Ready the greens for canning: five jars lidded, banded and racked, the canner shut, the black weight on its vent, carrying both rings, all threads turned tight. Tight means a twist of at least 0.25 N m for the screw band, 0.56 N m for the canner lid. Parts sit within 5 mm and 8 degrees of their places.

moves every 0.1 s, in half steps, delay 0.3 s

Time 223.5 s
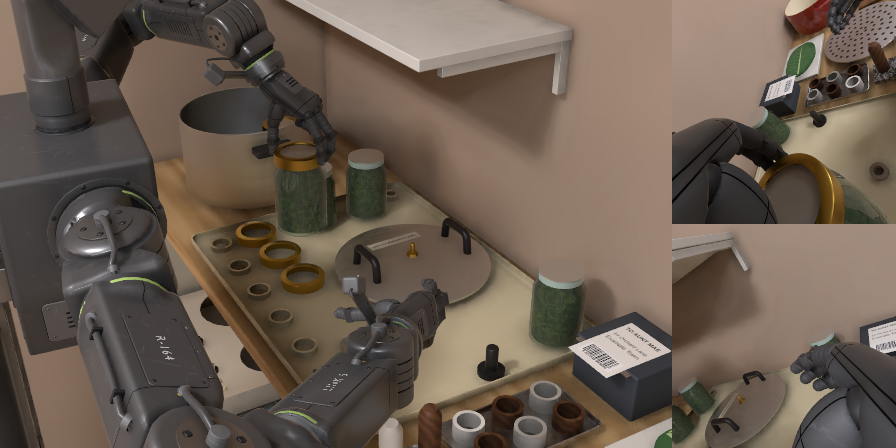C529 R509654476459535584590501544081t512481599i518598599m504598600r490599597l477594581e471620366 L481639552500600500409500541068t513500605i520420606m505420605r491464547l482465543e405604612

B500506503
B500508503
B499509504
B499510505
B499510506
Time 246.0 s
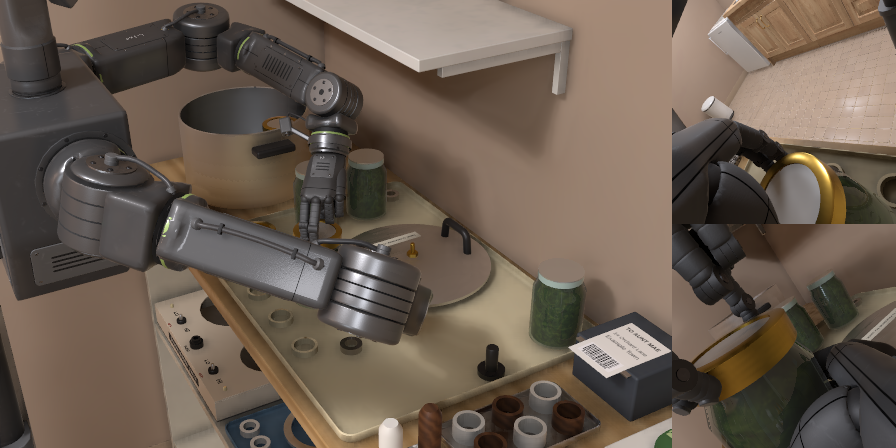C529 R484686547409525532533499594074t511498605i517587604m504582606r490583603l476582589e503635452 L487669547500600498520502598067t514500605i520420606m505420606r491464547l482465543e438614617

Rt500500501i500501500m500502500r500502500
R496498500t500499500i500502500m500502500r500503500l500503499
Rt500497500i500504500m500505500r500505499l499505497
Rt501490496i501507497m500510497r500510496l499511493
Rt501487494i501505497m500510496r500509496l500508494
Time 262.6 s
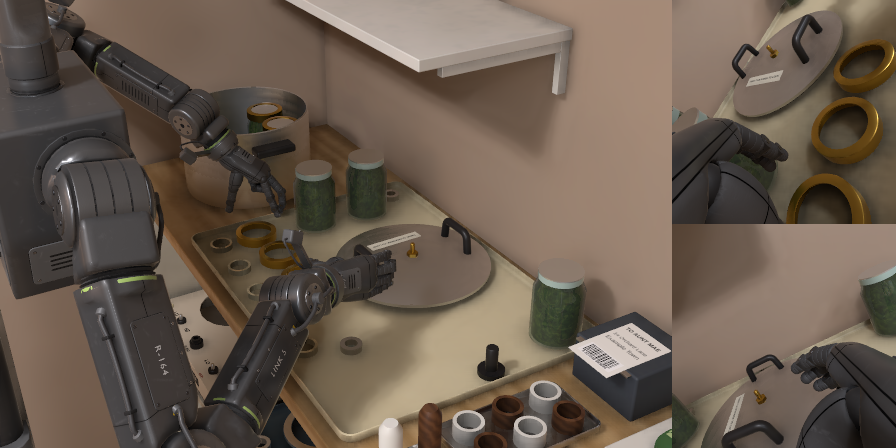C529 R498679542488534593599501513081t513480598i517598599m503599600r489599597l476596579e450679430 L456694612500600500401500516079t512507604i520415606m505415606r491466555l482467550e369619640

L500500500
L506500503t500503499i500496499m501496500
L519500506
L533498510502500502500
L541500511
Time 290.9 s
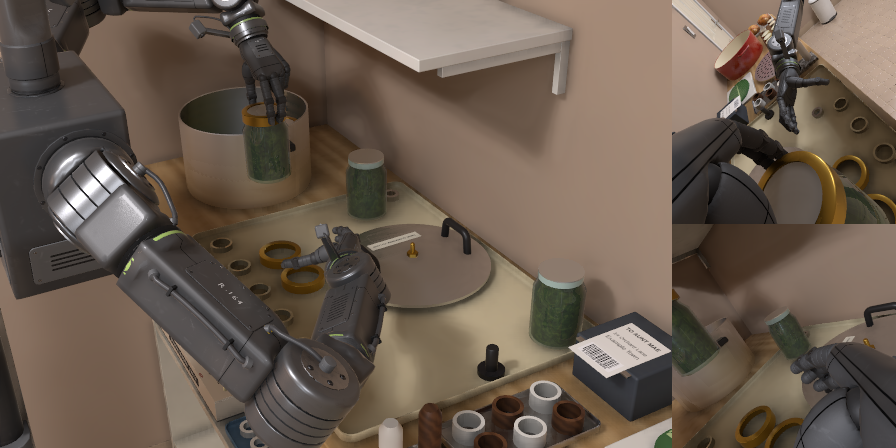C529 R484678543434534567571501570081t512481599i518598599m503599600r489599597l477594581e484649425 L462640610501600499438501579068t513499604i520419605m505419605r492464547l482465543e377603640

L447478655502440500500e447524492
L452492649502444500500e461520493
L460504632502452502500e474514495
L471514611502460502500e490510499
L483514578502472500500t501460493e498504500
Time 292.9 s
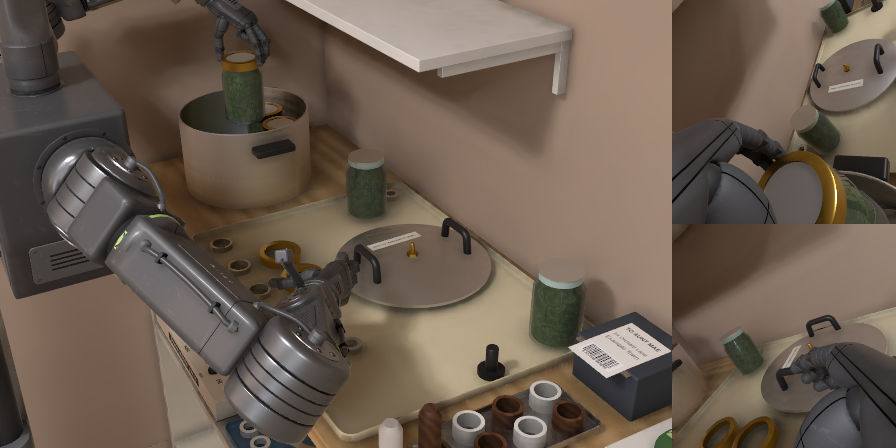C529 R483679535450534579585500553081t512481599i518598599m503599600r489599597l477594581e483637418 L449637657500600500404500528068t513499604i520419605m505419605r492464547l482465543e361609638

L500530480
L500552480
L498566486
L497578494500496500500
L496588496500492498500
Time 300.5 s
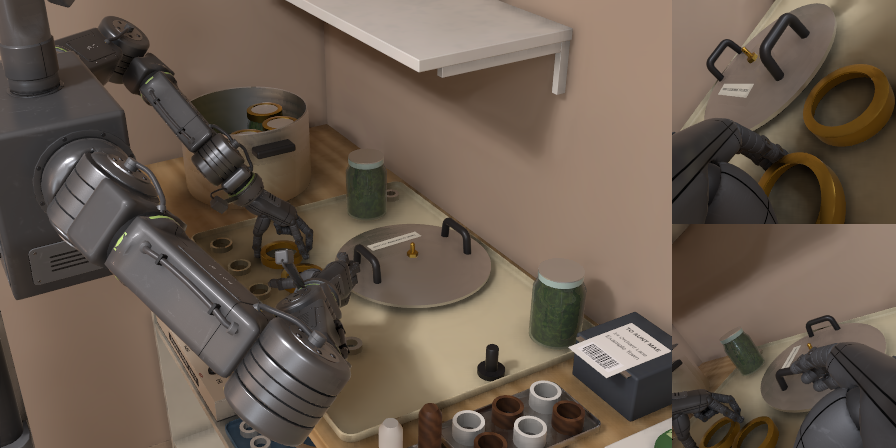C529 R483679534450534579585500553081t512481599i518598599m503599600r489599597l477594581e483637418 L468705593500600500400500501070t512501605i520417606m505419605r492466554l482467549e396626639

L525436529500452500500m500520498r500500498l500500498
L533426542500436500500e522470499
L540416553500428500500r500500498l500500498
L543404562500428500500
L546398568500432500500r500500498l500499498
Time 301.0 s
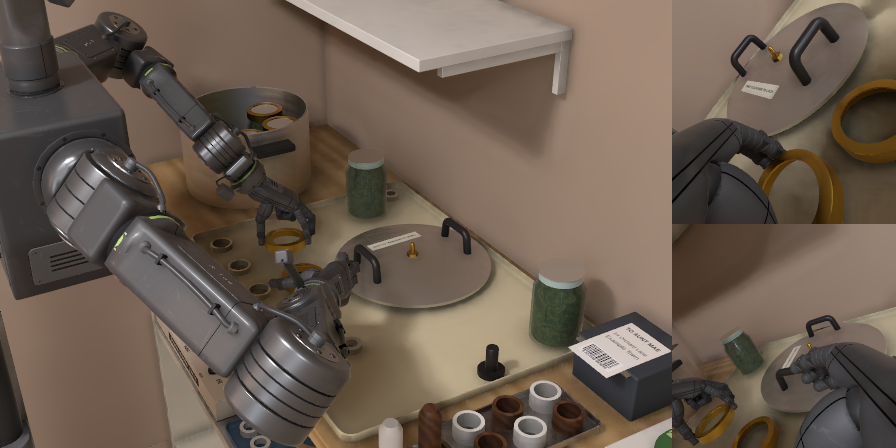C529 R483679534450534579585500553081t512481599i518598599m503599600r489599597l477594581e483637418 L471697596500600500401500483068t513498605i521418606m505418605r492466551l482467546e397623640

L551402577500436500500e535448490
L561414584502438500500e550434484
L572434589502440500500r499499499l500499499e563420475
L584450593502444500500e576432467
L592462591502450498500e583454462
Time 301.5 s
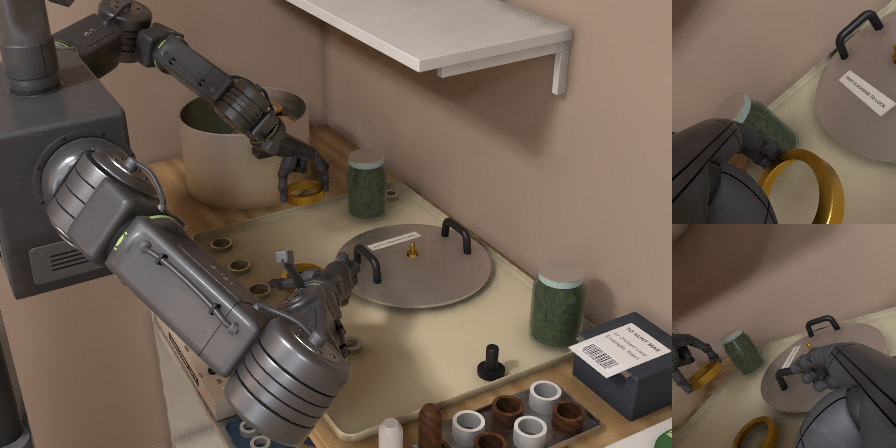C529 R483679534450534579585500553081t512481599i518598599m503599600r489599597l477594581e483637418 L481678609500600499420499439068t513498605i521418606m505418605r492466548l482466544e403613638

L597470586502458498500e581480461
L592478575502466498500r500499499e577496461
L580482560502476498500
L554488539502486498500
hold
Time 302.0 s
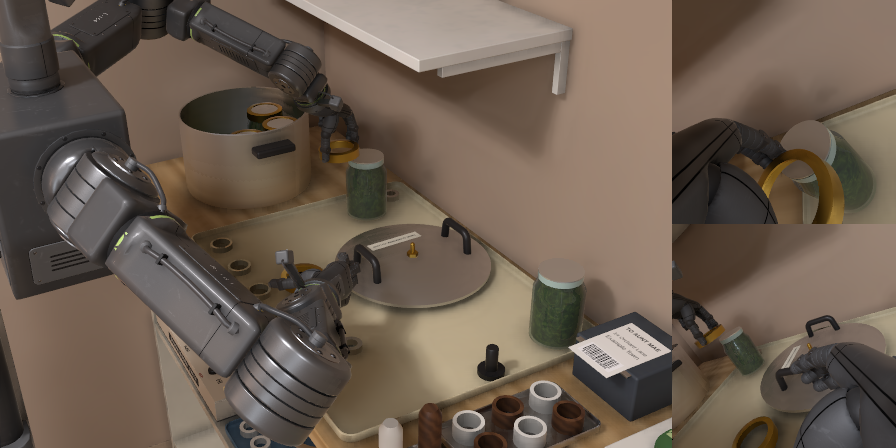C529 R483679534450534579585500553081t512481599i518598599m503599600r489599597l477594581e483637418 L498669627500600499447499415068t513498605i521418606m505418605r491465548l482465543e418604631

L507500507500498498500
L500500502
hold
hold
L498512498504500504500
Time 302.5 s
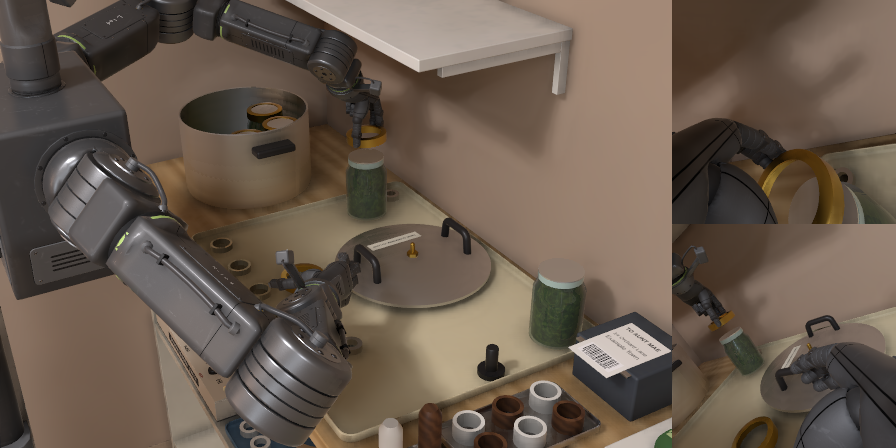C529 R483679534450534579585500553081t512481599i518598599m503599600r489599597l477594581e483637418 L507668634500600500455500411068t513498605i521418606m505418605r491465547l482465543e423605628

L497526494505500511500
L497540494
L496546496
L496544500
L496536500
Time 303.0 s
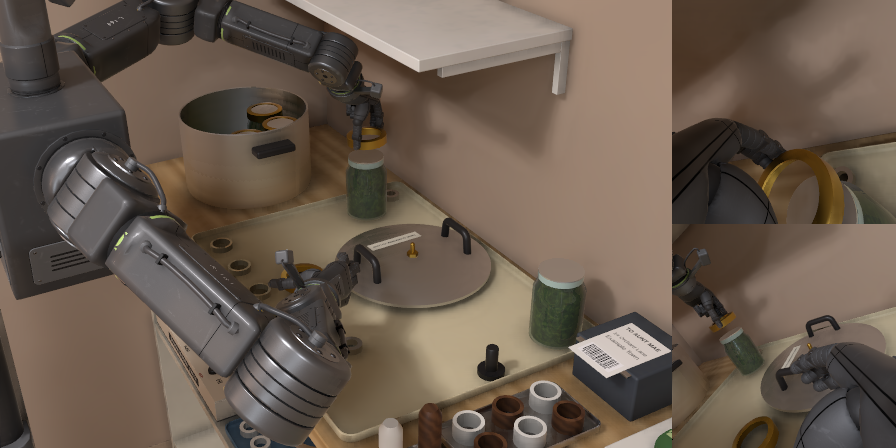C529 R483679534450534579585500553081t512481599i518598599m503599600r489599597l477594581e483637418 L507670633497600501455500411068t513498605i521418606m505418605r491465547l482465543e425606627

L496524500
L496512500500500500500
hold
hold
L498502500500520500500e491494505
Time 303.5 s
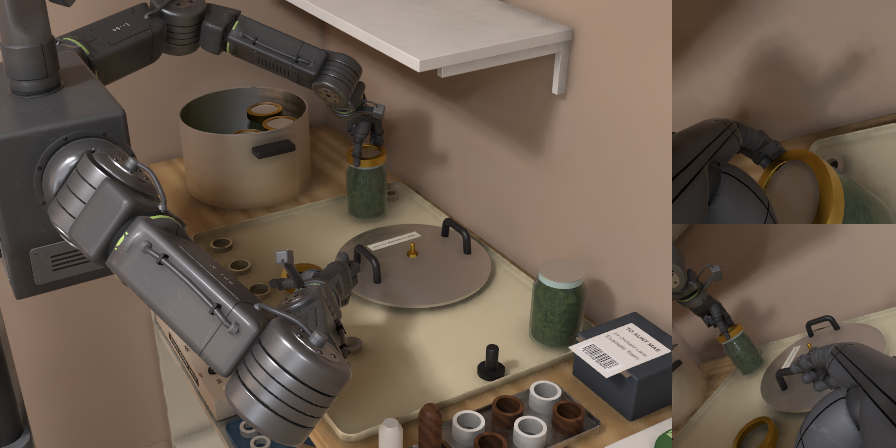C529 R483679534450534579585500553081t512481599i518598599m503599600r489599597l477594581e483637418 L507678633496600502455500411068t513498605i521418606m505418605r491465547l482465543e427610627

L498502502500540500500
L496502502500566500500
L496502502500582500500
L496502502500594500500
L498502502500600500500e449502526
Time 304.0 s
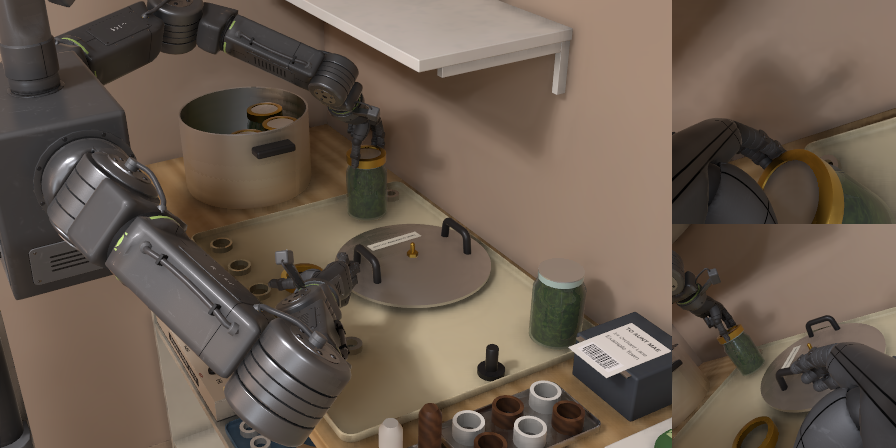C529 R483679534450534579585500553081t512481599i518598599m503599600r489599597l477594581e483637418 L507678633496600502440499420068t513498605i521418606m505418605r491465547l482465543e424609629

L498502504500602500500
L498502504500602500500
R500500500 L498502504500602498500
L500502504500602498500
L500502504500602498500
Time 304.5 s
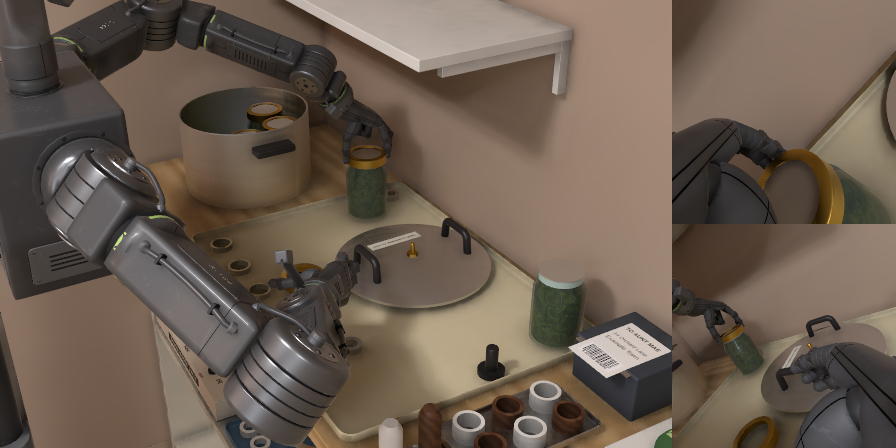C529 R483679534450534579585500553081t512481599i518598599m503599600r489599597l477594581e483637418 L507678633497600505403498475068t513498605i520418605m505418605r491465547l482465543e414610634

L500502504498602498500
L502502502498602500500
L502502502498602500500
L502502500498600500500
L500502498498592500500t500462494i498519502m500521499r500499500
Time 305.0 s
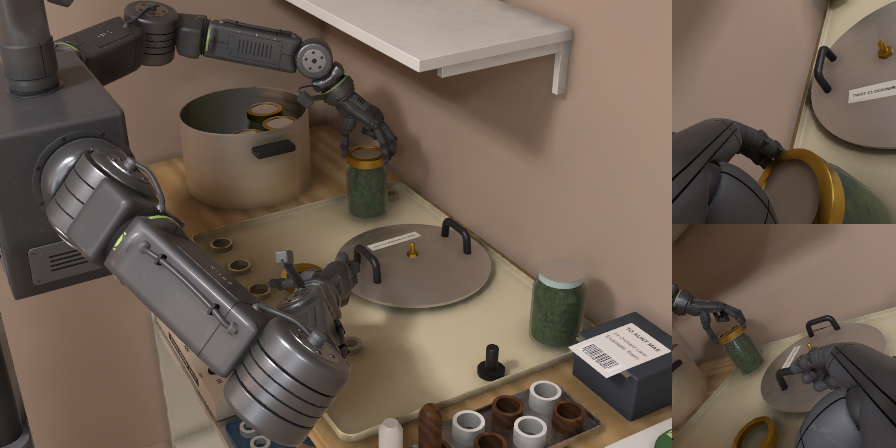C529 R483679534450534579585500553081t513481599i518598599m503599600r489599597l477594581e483637418 L507678634501600506410498543068t514498605i521418605m505418605r491465547l482465543e415620634

L498502496498572500500
L498500496500548500500
L496492496500526500500
L496482496
L496468496
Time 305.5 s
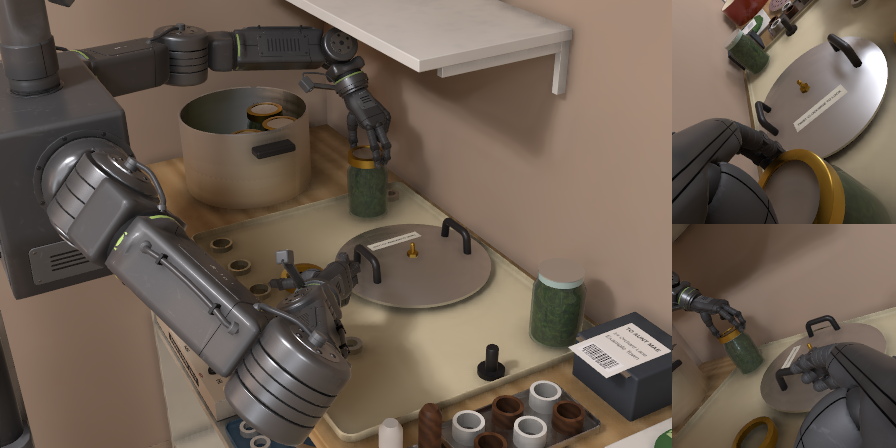C529 R483679534450534579585500553081t512481599i518598599m503599600r489599597l477594581e483637418 L508678635504600503447499585068t514499605i520418606m505418605r492464547l482465543e429625624

L496456498
L494458497
Le502482498
L496480496
hold
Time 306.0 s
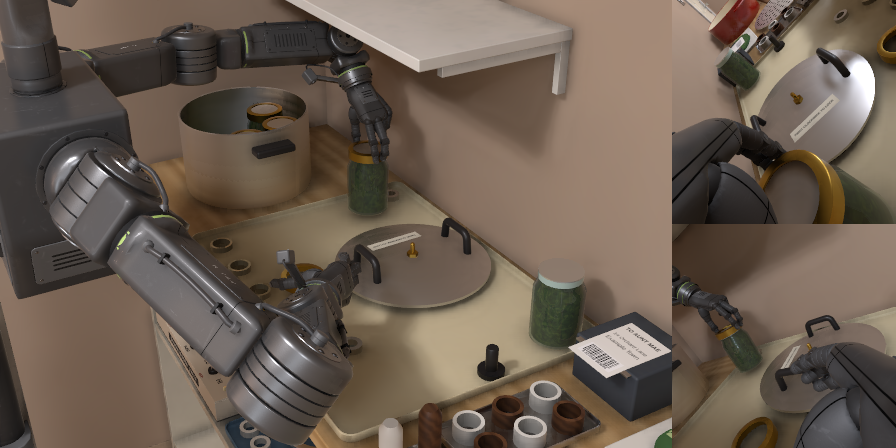C529 R483679535450534579585500553081t512481599i518598599m503599600r489599597l477594581e483637418 L508674635504600503452499588068t513498605i520418606m505418605r492464547l482465543e430623624

hold
hold
hold
hold
hold
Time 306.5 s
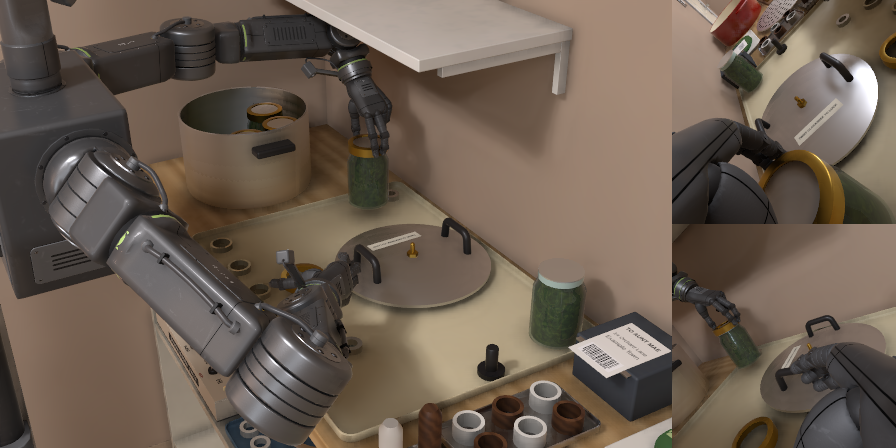C529 R483679535450534579585500553081t512481599i518598599m503599600r489599597l477594581e483637418 L508672635504600503452499587068t513498605i520418606m505418606r492464547l482465543e430621624

L493494495
hold
L493492495
hold
hold
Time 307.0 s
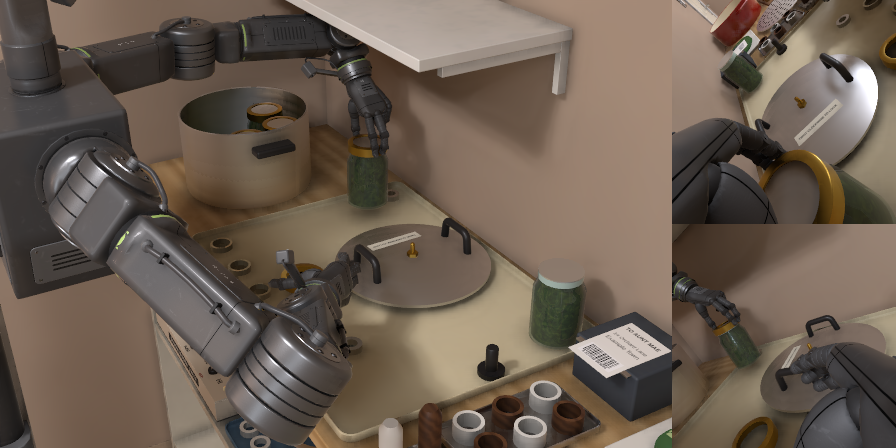C529 R483679534450534579585500553081t512481599i518598599m503599600r489599597l477594581e483637418 L508672634504600503452499587068t513498605i520418606m505418606r492464547l482465543e430621625

hold
hold
hold
L482486484500490500500
L466480468500480500500t500462493
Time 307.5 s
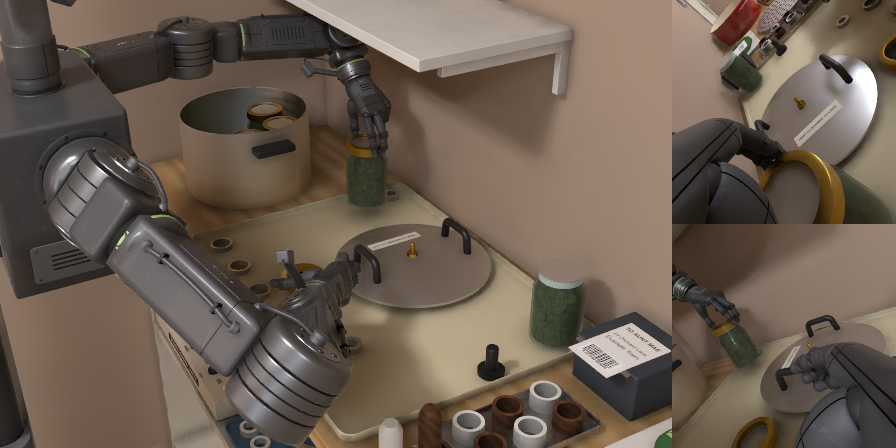C529 R483679535450534579585500553081t512481599i518598599m503599600r489599597l477594581e483637418 L507672634504600503452499587068t513498605i520418606m505418606r492464547l482465543e429621625

L442478445500468500500
R494496503502502500500 L424482427498458500500e369474565
R487490521504508500500 L412486411496448500500
R481486542506518501500 L407488400496442500500
R474482563506528503500 L410488393494438499500
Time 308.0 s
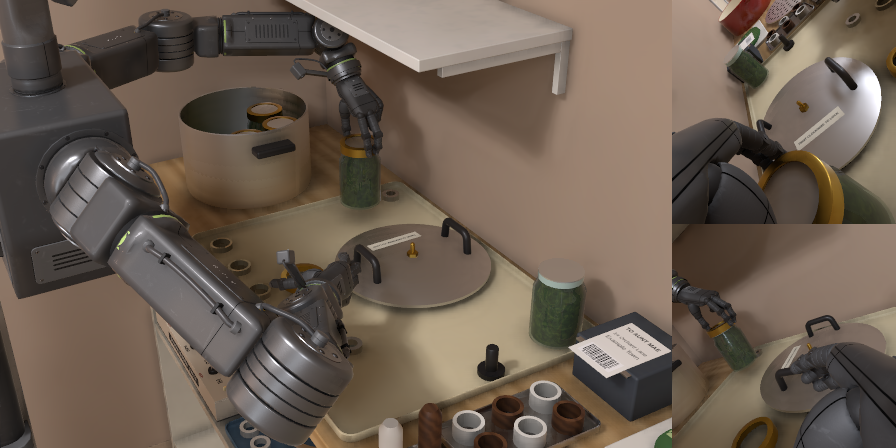C529 R483679535450534580585500553081t512481599i518598599m503599600r489599597l477594581e483637418 L501670628503600505439498579068t511498605i520418606m505418606r492464547l482465543e414619634

R471480577506536503500 L414484389494438499500
R466480583506540503500e550554609 L425476384494436499500t503461494
R464478584506542503500 L434466381494434499500
R458472582506544503500 L442456378494432499500
R456468581506542503500 L450452379494428497500
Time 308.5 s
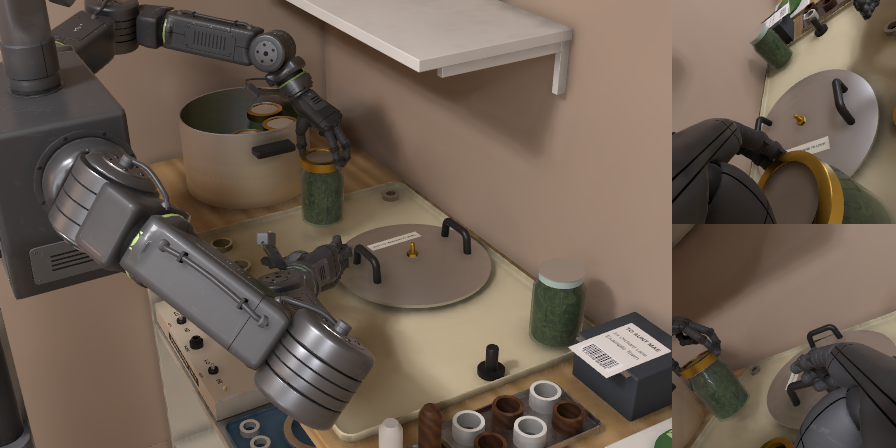C529 R480675547465529589593499537081t512481599i518598599m503599600r489599597l477594581e491643431 L483668608501600504412499547068t511498604i520418606m505418606r492464547l482465543e393613640

R462482586504530502500 L456450382494428497500
R471500593 L463450387494430497500e583462478
R481514588 L474454400496438498500e596448469
R487516575 L484460417496448498500t504461494i498519501e593436461
R492512547 L492474445498466500500e568452468
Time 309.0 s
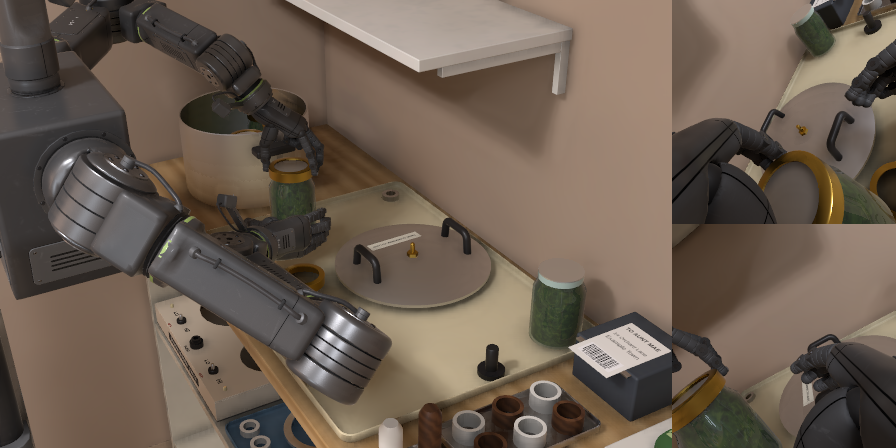C529 R473671566487526596599500514081t512481599i518598599m503599600r489599597l477594581e495658458 L473660585500600501400500501068t512499605i520418606m505418606r492464547l482465543e398607639

Le537472480
hold
hold
R498498500
hold
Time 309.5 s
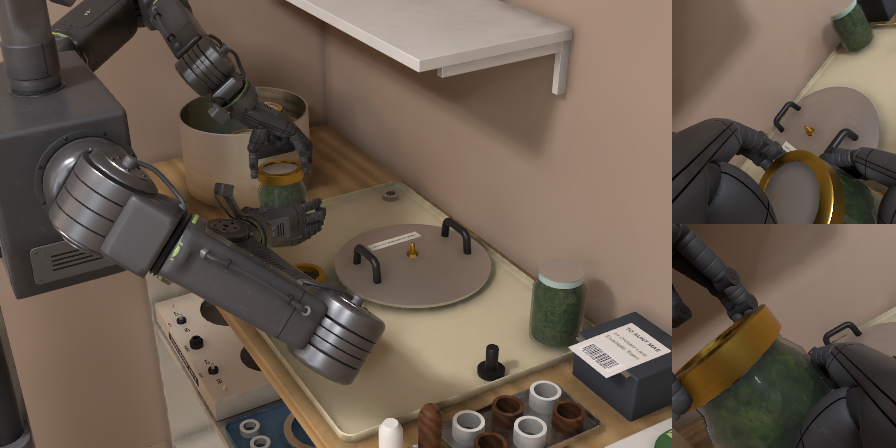C529 R472674576488526596599500513081t512481599i518598599m503599600r489599597l477594581e493661469 L471656574500600500403500478068t513499605i520418606m505419606r492464547l482465543e411599634

L498494498
hold
L500496498
hold
hold
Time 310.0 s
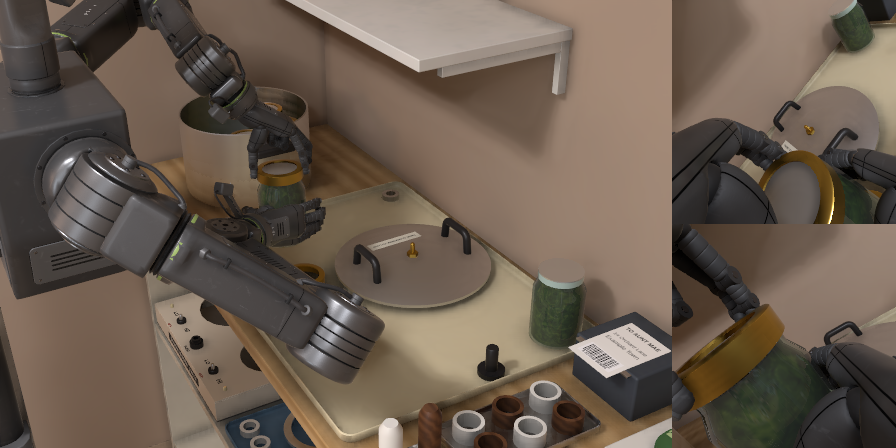C529 R472674576488526596599500513081t512481599i518598599m503599600r489599597l477594581e493661469 L471656574500600500403500478068t513499605i520418606m505419606r492464547l482465543e411599634

hold
L498494496
hold
hold
hold
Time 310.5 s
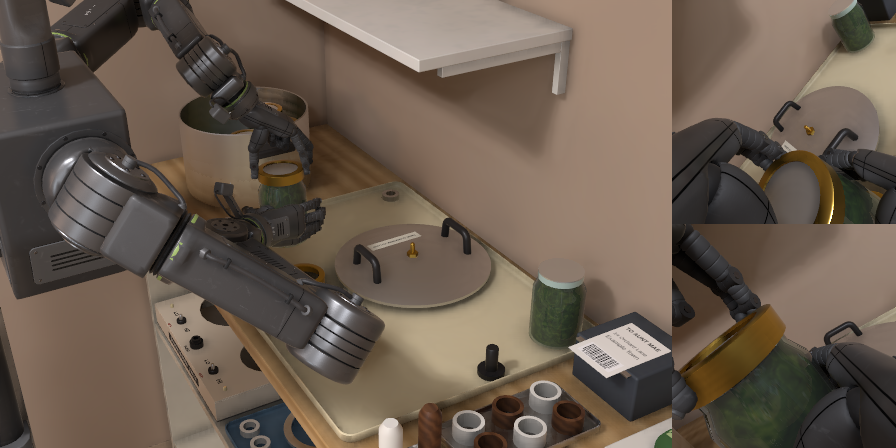C529 R472674576488526596599500513081t512481599i518598599m503599600r489599597l477594581e493661469 L472656574500600500403500478068t513499605i520418606m505419606r492464547l482465543e411599634

Rt500501501i500496502m501499501r500498501l500497502
Rt500504502i500493504m501496503r500495503l500491506
Rm500495503
Rt500504502i500494503m500495503r500495503l499495503
Rt500498499i500499500m500495503r500495503l499501499
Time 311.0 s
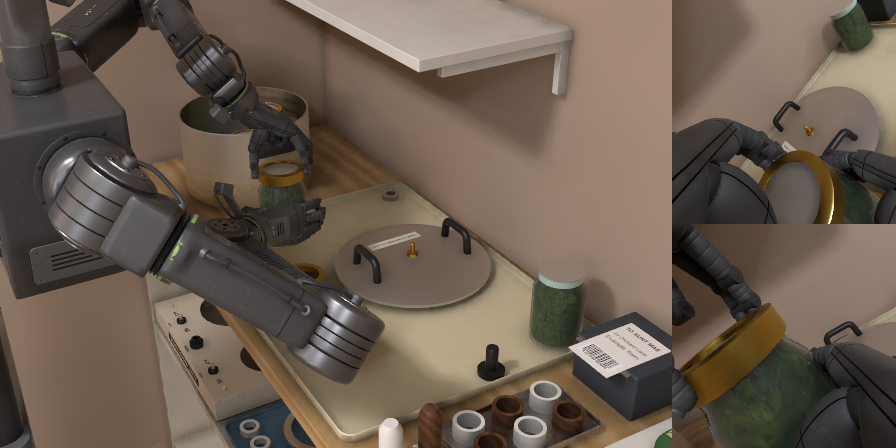C529 R472674576488526596599500513081t512482599i518595601m504598601r489597598l477589585e493661469 L472656574500600500403500478068t513499605i520418606m505419606r492464547l482465543e411599634

Rm500495503r500495502 Lt501460493
Rm500495501r500495501
Rm500494500r500495500
Ri500501500m500495500r500495500
Rm500494501r500495500
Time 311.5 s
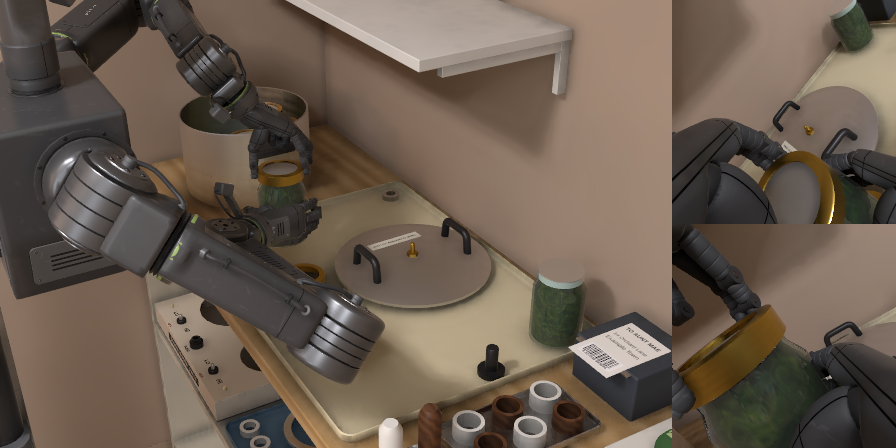C529 R472674576488526596599500513081t512482599i518592602m503590605r489589602l477585588e493661469 L471656574500600500403500478068t512499605i520419606m505419606r492464547l482465543e411599634

Rm500494501r500494500
Rm500495500r500494500
Rm500496500r500494500
Rm500496500r501500500
Rt500510503i500494502m500499500r500501500l500498501
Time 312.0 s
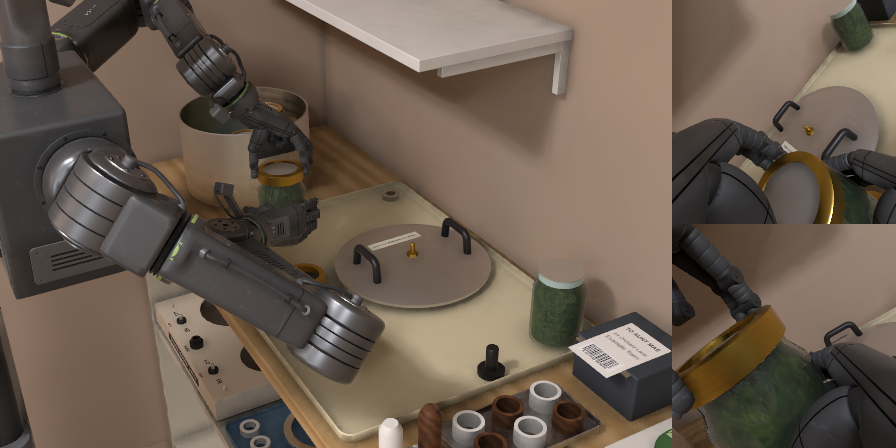C529 R472674576488526596599500513081t512481599i518593602m504581606r489581602l477585587e493661469 L471656574500600500403500478068t512499604i520419606m505419606r492464547l482465543e411599634

Rt500521506i500488504m500496500 Lt504460494m501520498
Rt501531505i500483504m500493499r500498501l500497501
R498500498500488500500t501525503l500498501 L498494498500512498500e488492503
R498500498500472500500t501526503i499481502m500481498r500495501l500497502 L498494500500528498500
R500498498500452500500t500529502i500480501m500480497r500496500l500496502 L498496500500548498500e458502515
R500498498500438500500m500480498l500497501 L500496500500562498500
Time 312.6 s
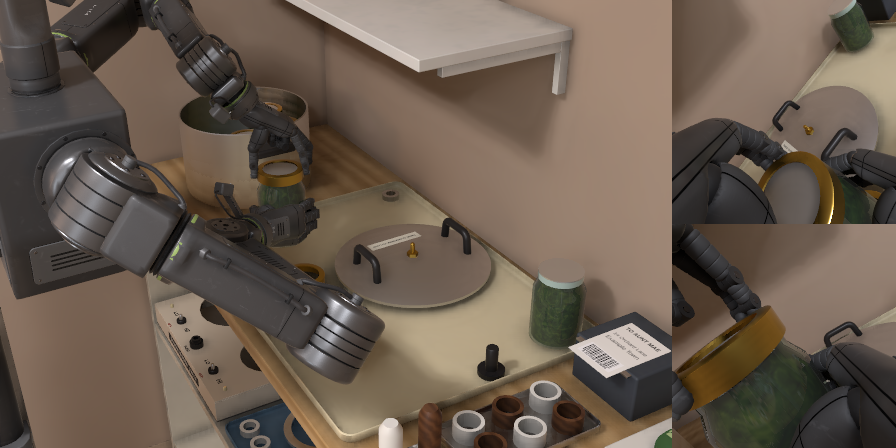C529 R472674576487526596599500513074t513496604i518585605m504580605r489581602l477582589e494661469 L471656574500600500402500478068t512499605i520419606m505419606r492464547l482465543e411599634

R500498496500430500500t500532502i500485501m500482498l500499500 L500494500500572498500
R500498496500426500500i500487502r500496500l500498501e532428470 L500496500500574498500e458508513
R500496496500424500500l500496501 L500496500500576498500
R500496496498424500500 L502496498498576498500
R500498496498424500500i501484502l500499500 L502496498498576498500
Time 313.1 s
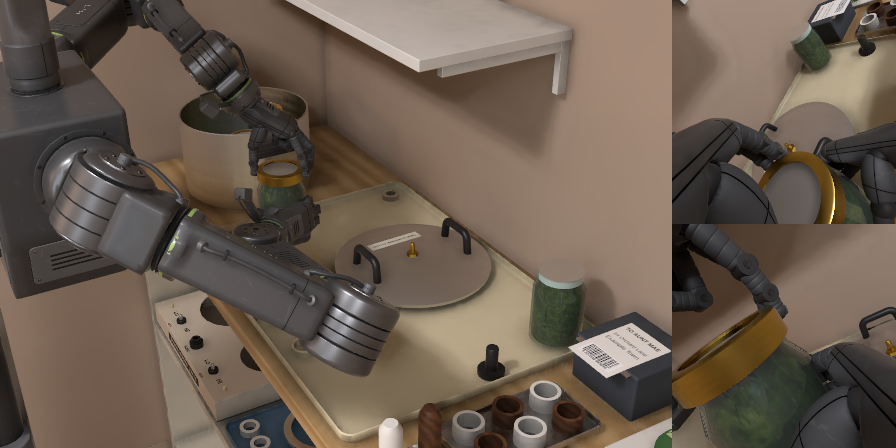C529 R471674576455525585588499547073t513494604i517580605m503579606r489580602l477580590e499650460 L471656574499600501401499514068t513500605i520419606m505419606r492464547l482465543e402600637

R498500496496424500500t499532502l501494502e486536516 L502496498498576498500
R498502496498424498500 L502496498498576498500
R498500496498424498500 L502496498500576500500
R498500496500424498500 L500496496500578500500
R498498498500424500500t496532502l500496501 L500496496500576500500t499460493m500519498
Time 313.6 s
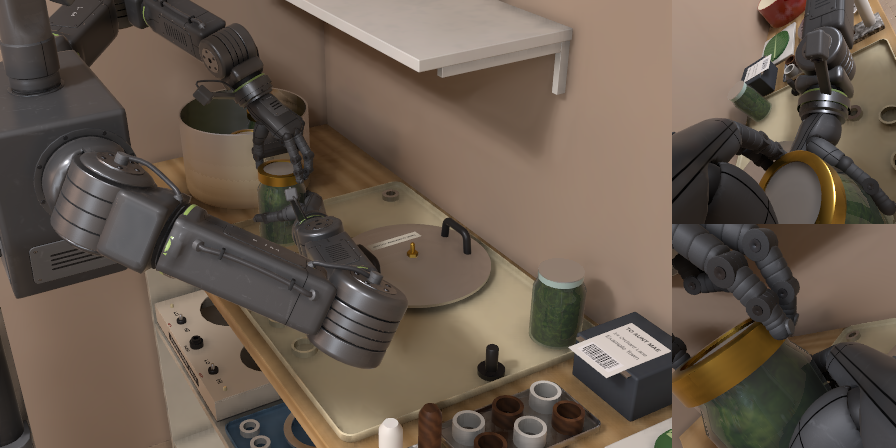C529 R470674575417525551552500585074t513494604i517582605m503579606r489580602l477578590e499651461 L472656574500600501422500562068t514500605i520419606m505419606r492464547l482465543e399602638

R498498498500430500500 L498496496498570500500e537520492
R498496498500440498500 L498496496500562502500
R496496496500458498500 L498494496500544502500
R495496495500476498500
L496494496502512500500t498461493
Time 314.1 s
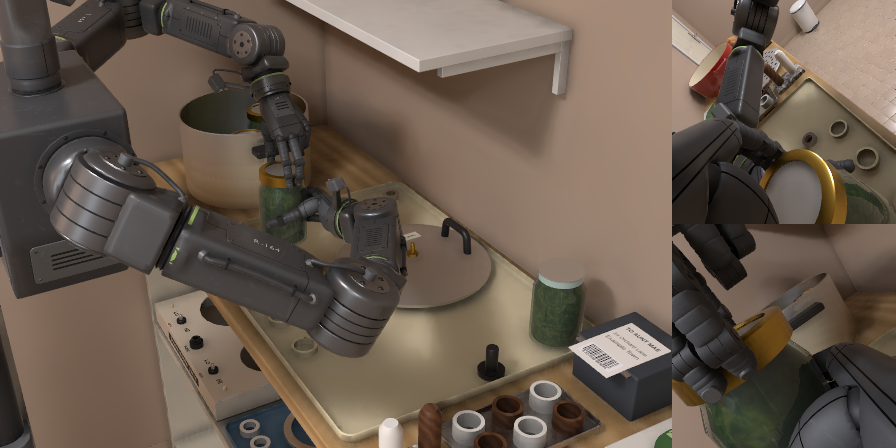C529 R470674574403525503504500600075t513493604i517582605m504579606r489580602l477578590e498653478 L473656574501600500462501593068t515499605i520418606m505419606r492464547l482465543e405607637

R495498495500496498500
hold
R496500496 L498496498
L498496498502500502500t497461493i499519501
Rt498519502i501491501m500489499r500497500l500497501
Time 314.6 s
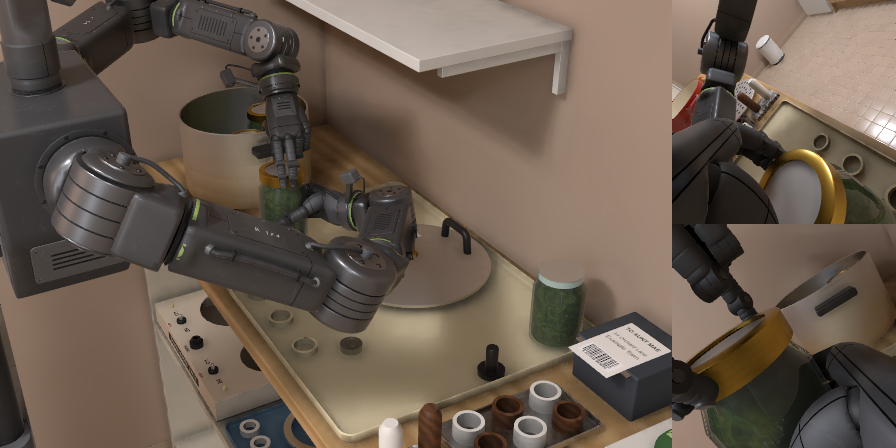C529 R470674573404525489489500599075t512493604i517581605m504579606r489580602l477578590e498652483 L473656574501600499477501597068t515498605i520418606m505418606r492464547l482465543e407608637

Rt500503501i500498500m500498500r500499500l500499500
Rt500499499i500501500m500501500r500501500l500501500
Rt500498499i500502500m500501500r500502500l500501500
Rt500499499i500502501m500502500r500502500
Rt500498499i500501501m500502500r500503500l500502499
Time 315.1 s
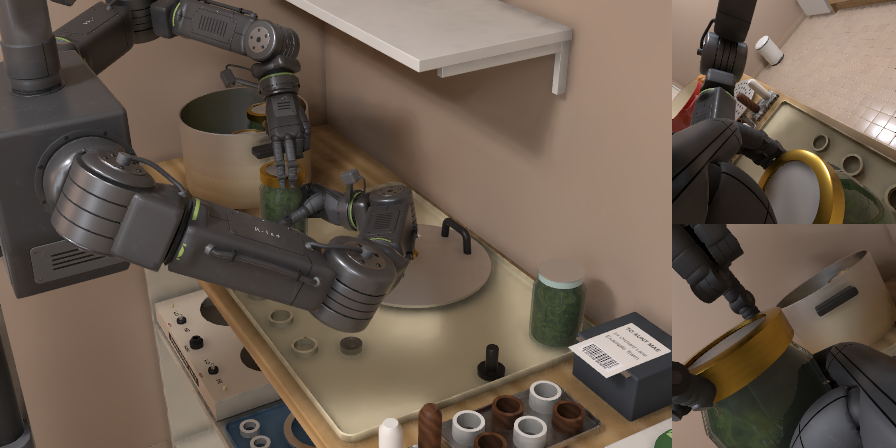C529 R470674573404525489489500599078t512491603i517583604m504580606r489581602l477579590e498652483 L473656574501600499477501597068t512498605i521418606m505418605r492464547l482465543e407608637

Rt500492497i501508498m500511499r500510499l500507496 Lt502462494m500521498
Rt500491496i501510495m500514496r500513497
Ri501510495l500512492
Rt500498499i501507496l500509494
R498498498500502500500t500501501i501501499l499508495 Lt504462494
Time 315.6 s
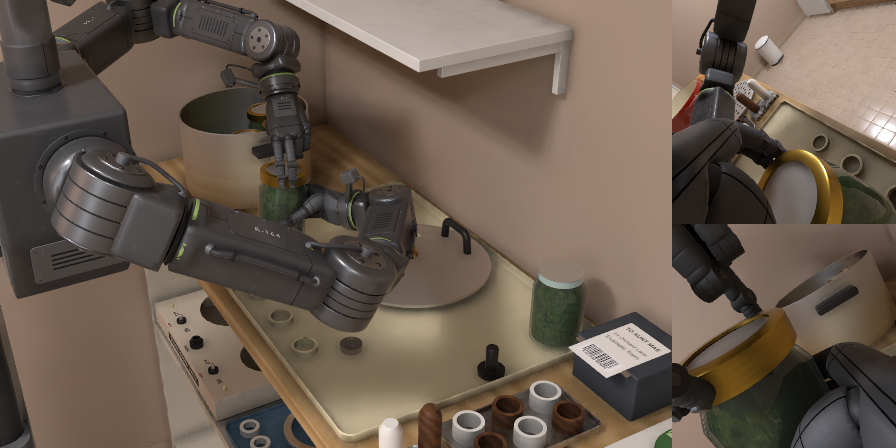C529 R470674573404526489489500599081t512484600i517593602m504590605r489591601l477583588e498652483 L473656574501600500477501597068t511498605i521418606m506418606r492464547l482465543e407608637

R504498498500504500500i500497501l499503498 L496494498500496500500
R506498497500514500500l499502498 L496494498500486500500
R507498495500528500500l499502498 L496494498500470500500
R505500495500546500500 L496494498500456500500
R501500492500558500500 L496494498500442500500t504462494i497520502
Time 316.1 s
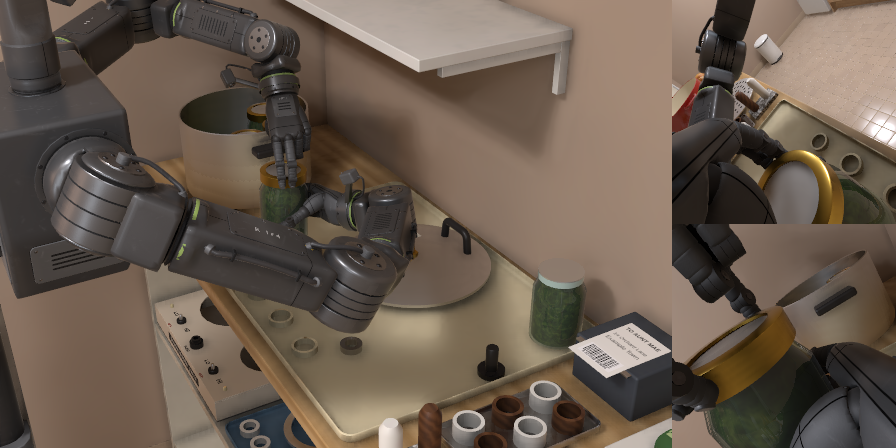C529 R471674573404526491491500600081t512483600i518596600m504596602r489596599l477591583e498652482 L473656574500600500475500597068t511498605i521418606m505418606r492464547l482465543e407608637

R499498492500568500500 L495494495500434500500e469472504
R497498492500572500500 L495494495500428500500
R495498491502574500500 L495494495500428500500
R495496493502574500500 L496494498498426500500
R493494493502574500500 L496494498498426500500
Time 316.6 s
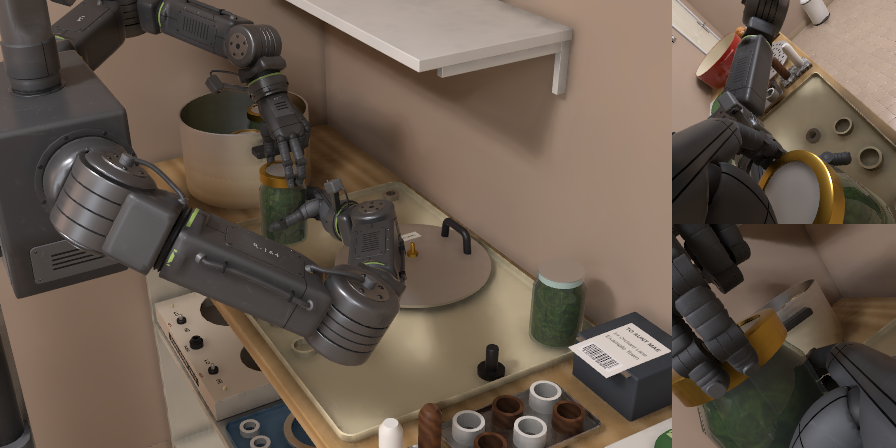C529 R471674574408527528530501596081t512483600i518595600m504596602r489596599l476593581e498654465 L472656574500600501440500580068t513498605i520418606m505418606r492464547l482465543e401604638

R493492493504574500500e541406507 L496494498500426500500
R497494492504574500500e535420528 L496494498500426500500
R499500492502574500500 L496494496500426498500
R497502494498574500500 L496494496500426498500e534484486
R495504493498574500500 L497494494498426498500
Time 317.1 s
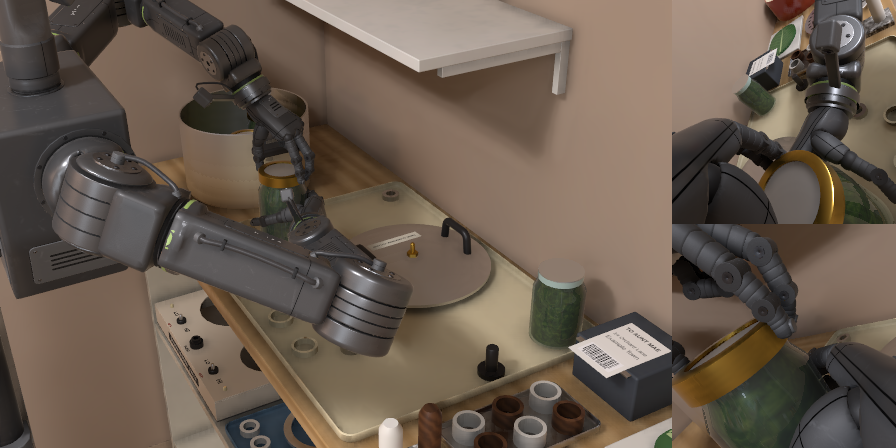C529 R471673574433525570573500569081t512483600i518595600m504596602r489596599l476593581e503641460 L472656574499600501408499540068t513498605i520418606m505418606r492464547l482465543e400600637

R493502495496572500500 L496492496498430498500
R494502497498564500500 L498492496500436498500e549478478
R494500501498552500500e470566549 L498494496500450498500e541472477
R495500507500532500500 L498494496500468498500
R495500511e480540520
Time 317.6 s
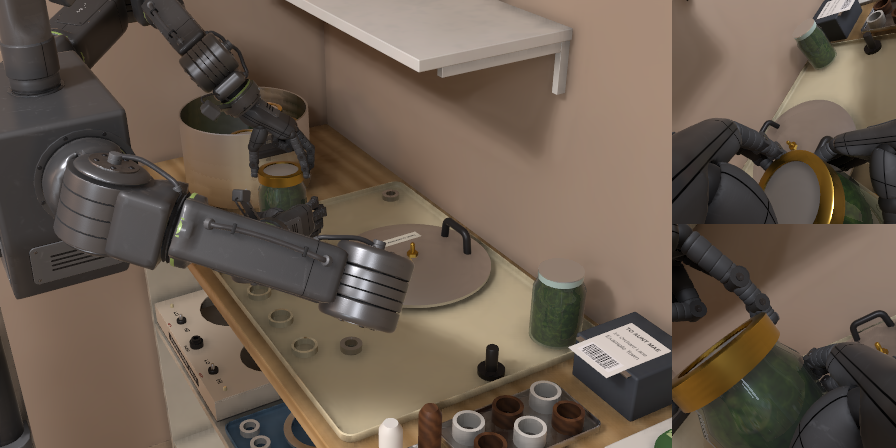C529 R472674574475526593597500526081t512483600i518595600m504596602r489596599l476593581e502646470 L471656574500600500400500492068t513498605i520418606m505418606r492464547l482465543e407597634

Re489522509
R497498506500502500500
hold
hold
L498496498
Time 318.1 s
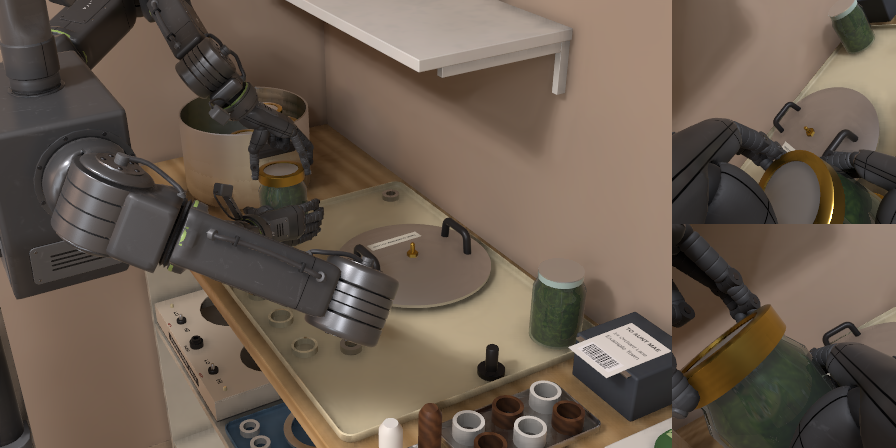C529 R472674576488526596599500512081t512483600i518595600m504596602r489596599l476593581e498653474 L472656574501600500403501478068t513498605i520418606m505418606r492464547l482465543e411594632

hold
Rt500506503i500497502m500495503r500495503l500495504
Ri500496503
Rt500506503i500496503m500495503r500494503l500495504
Rt501501500i500500499m500494501r500494501l501496503
Rm500494501r500494500
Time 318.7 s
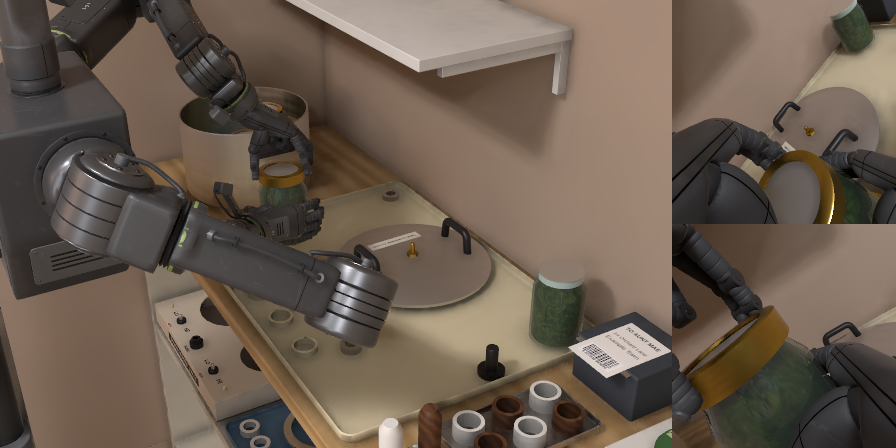C529 R472674576489526596599500512081t512485601i518594601m504594603r489594600l476592583e498653474 L472656574501600500403501478068t513498605i520418606m505418606r492464547l482465543e411594632

Ri500499500r500495500l500497502
Rm500495500r500495500
Rm500495500r500495500l500497501
Rr500495500l500497502
Rm500495500r500495500
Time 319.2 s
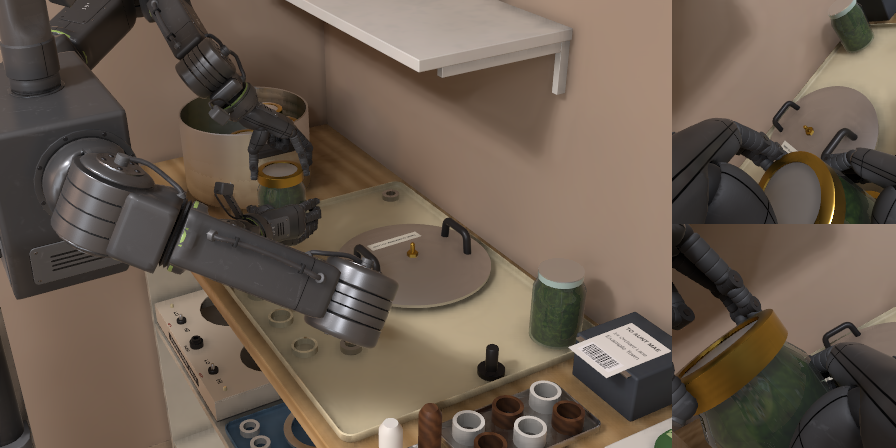C529 R472674576489526596599500512081t513487602i517593602m504585605r489584602l476586587e498653474 L471656574500600500402500478068t513499605i520419606m505419606r492464547l482465543e411594632

Rm500495500r500495500l500503499
Rm500495500r501500500l500502499
Rt499502501i500497501m499500500r500499500l500497501
Rt499514503i500489504m500497500r500498500
Rt500526504i500485505m500494500r500496500
Rt501531503i500484504m500491499
R496498498500494500500m500491499r500495501e499500490 L500494498500506500500
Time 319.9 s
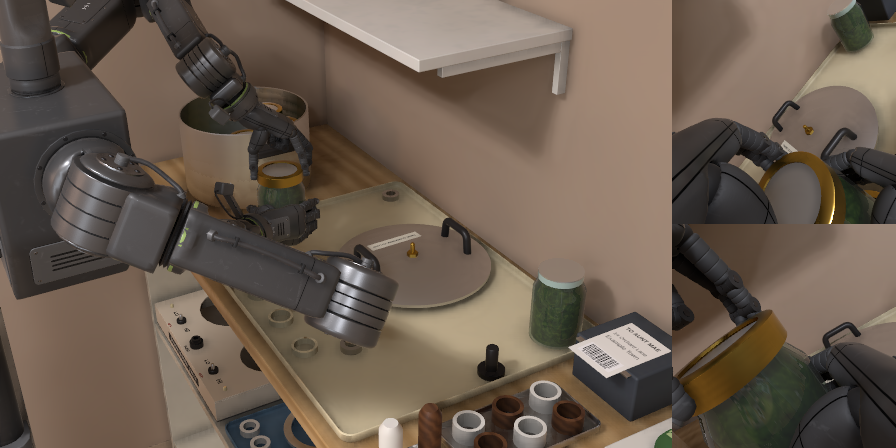C529 R472674576489526596599500512081t513487602i517591603m503579605r489580602l477582589e498653474 L471656574500600500402500478068t513499605i520419606m505419606r492464547l482465543e411594632

R496498498500478500500t500525502m500490499l500499500e506488470 L498494498500522500500
R498498498500460500500r500493501 L500496498500540498500
R498498498500442500500 L500496500500558498500
R498498496500430500500 L500496500500570498500e449514520
R498498496500424500500 L502496500500576498500t502460494i499518501m501518498
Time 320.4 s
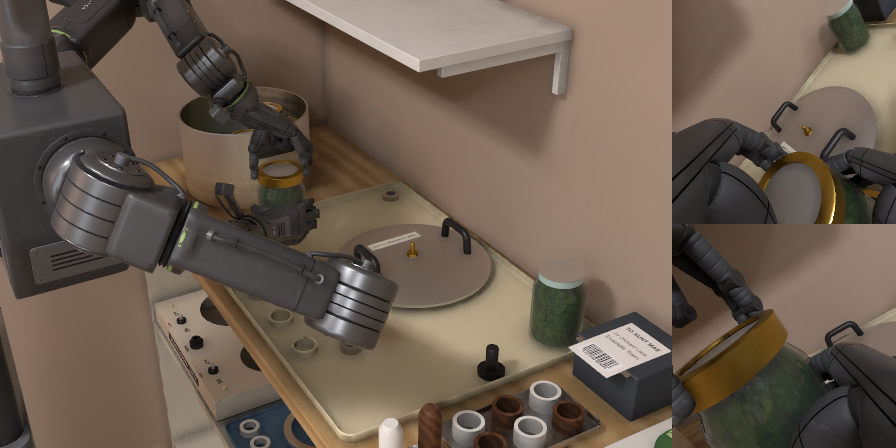C529 R472674576483526595598500518076t514494604i517586605m504579605r489579602l477580590e499652471 L471656574499600500401499484068t513499605i520419606m505419606r492464547l482465543e408595633

R500496496500420500500 L502496500498580498500
R498496496500420500500 L502496500498580498500
R499498494498420498500t497524502i502489503 L504496500498580498500
R499502494496420498500 L504498498498580498500e497516506
R501502492496420496500e474560529 L504498498498580498500
